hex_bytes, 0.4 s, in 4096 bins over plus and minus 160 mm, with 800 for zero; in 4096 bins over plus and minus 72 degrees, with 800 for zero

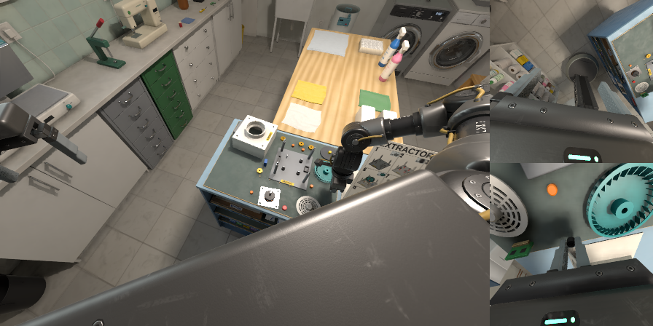R 378 689 305, 19 98 -7, 38 0 93, 15. L -386 291 175, 0 100 0, 94 0 34, 110. Base. Head -20 58. Camera 743, 0 85 53, 100 0 0

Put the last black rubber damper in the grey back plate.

9A38C15528C27F2B8FFED800800800800800800000800800800800800
